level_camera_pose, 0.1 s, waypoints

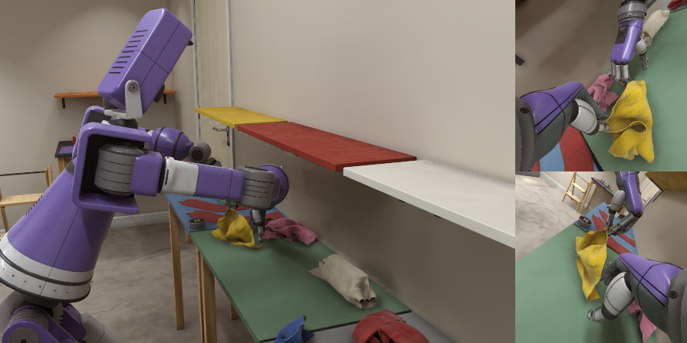R -11 551 1545, 0 100 0, -24 0 97, 60, tips 15 9 125, 21 85 126, 4 84 125, -13 83 121. L -97 502 1690, 3 100 0, -99 3 11, 0, tips 15 -37 125, 22 -50 125, 4 -47 126, -12 -47 122. Base. Camera 605, 0 22 98, 100 2 0
R497638636500600500476500597060t500500500i500500500m500500500r500500500 L476626672503600500401503511000t500500500i500500500m500500500r500500500 B500500500

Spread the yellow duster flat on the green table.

R497640639500600500474500596054t500503500i500496500m500497500r500498500 L476626672503600500401503510000t501486495i499507497m500503498
